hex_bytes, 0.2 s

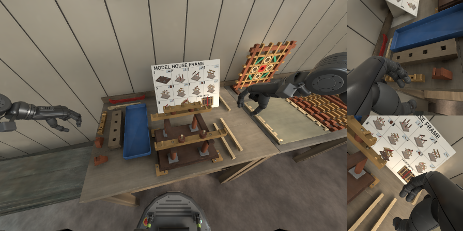R 291 326 323, 0 100 0, -42 0 91, 38, tips 15 20 125, 24 74 125, 6 73 126, -10 40 66, -21 39 59. L -471 439 315, 0 100 0, -72 0 -69, 31, tips 15 -24 124, 24 -70 125, 6 -70 125, -10 -40 66, -21 -39 60. Base. Head 0 45. Camera 1349, 0 75 66, 100 0 0

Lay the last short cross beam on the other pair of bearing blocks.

8007F97FE80080080099C8008008008008008008008008008008008008008008007AC72886F8028048E3AD4800800800800800800800800800800800800800800800800800800800800
